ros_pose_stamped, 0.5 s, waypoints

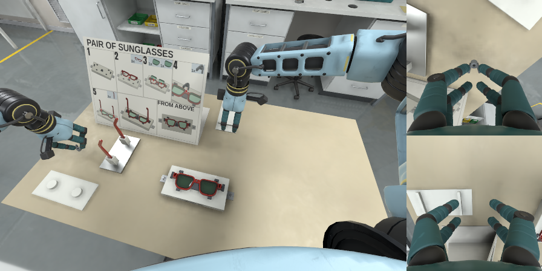R 496 -169 76, 0 0 -100, -92 40 0, 52, tips 19 -34 131, 19 34 131, -19 34 131, -19 -34 131. L 513 355 47, 24 0 -97, -1 100 0, 14, tips 18 15 131, 19 -15 131, -19 -11 130, -19 12 130. Base. Camera 126 -11 534, 57 -10 -81, -16 -99 0
right_pose: {position: {x: 0.4963, y: -0.1685, z: 0.0757}, orientation: {x: 0.549, y: -0.836, z: 0.000, w: 0.001}}
right_gripper: {position: 0.0518}
right_thumb: {thumb_x: 0.0186, thumb_y: -0.0339, thumb_z: 0.1308}
right_index: {index_x: 0.0186, index_y: 0.0341, index_z: 0.1308}
right_middle: {middle_x: -0.0186, middle_y: 0.0338, middle_z: 0.1308}
right_ring: {ring_x: -0.0186, ring_y: -0.0338, ring_z: 0.1308}
left_pose: {position: {x: 0.5131, y: 0.3553, z: 0.0469}, orientation: {x: -0.007, y: 0.993, z: 0.001, w: 0.121}}
left_gripper: {position: 0.0138}
left_thumb: {thumb_x: 0.0184, thumb_y: 0.0146, thumb_z: 0.1311}
left_index: {index_x: 0.0186, index_y: -0.0154, index_z: 0.1310}
left_middle: {middle_x: -0.0186, middle_y: -0.0113, middle_z: 0.1299}
left_ring: {ring_x: -0.0186, ring_y: 0.0120, ring_z: 0.1301}
base: {forward: 0.0000, left: 0.0000, turn_left: 0.000}

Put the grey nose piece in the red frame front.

right_pose: {position: {x: 0.4966, y: -0.1684, z: 0.0755}, orientation: {x: 0.549, y: -0.836, z: 0.000, w: 0.001}}
right_gripper: {position: 0.0523}
right_thumb: {thumb_x: 0.0186, thumb_y: -0.0341, thumb_z: 0.1308}
right_index: {index_x: 0.0186, index_y: 0.0336, index_z: 0.1309}
right_middle: {middle_x: -0.0186, middle_y: 0.0334, middle_z: 0.1308}
right_ring: {ring_x: -0.0186, ring_y: -0.0334, ring_z: 0.1309}
left_pose: {position: {x: 0.4995, y: 0.3311, z: 0.1574}, orientation: {x: 0.153, y: 0.981, z: -0.017, w: 0.120}}
left_gripper: {position: 0.0006}
left_thumb: {thumb_x: 0.0184, thumb_y: 0.0113, thumb_z: 0.1301}
left_index: {index_x: 0.0186, index_y: -0.0102, index_z: 0.1292}
left_middle: {middle_x: -0.0186, middle_y: -0.0109, middle_z: 0.1298}
left_ring: {ring_x: -0.0186, ring_y: 0.0116, ring_z: 0.1300}
base: {forward: 0.0001, left: -0.0002, turn_left: 0.000}
